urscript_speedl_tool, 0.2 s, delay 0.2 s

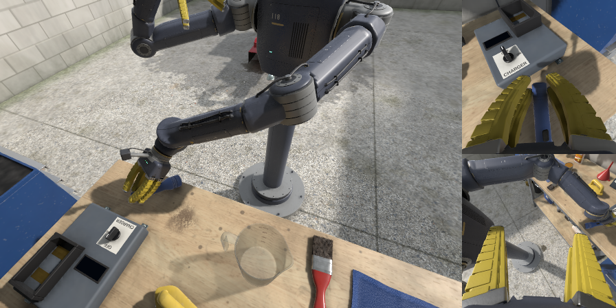R -89 204 764, 49 63 -60, -84 18 -50, 110. L -339 559 328, -63 61 -48, -61 0 79, 26. Camera 636, -4 75 66, 100 5 0

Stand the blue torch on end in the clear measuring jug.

speedl(in_tool([0.000, 0.000, 0.000, 0.00, 0.00, 0.00]), a=5) # right
rq_move(0) # right
speedl(in_tool([0.155, -0.022, -0.133, 0.00, 0.00, 0.00]), a=5) # left
rq_move(255) # left
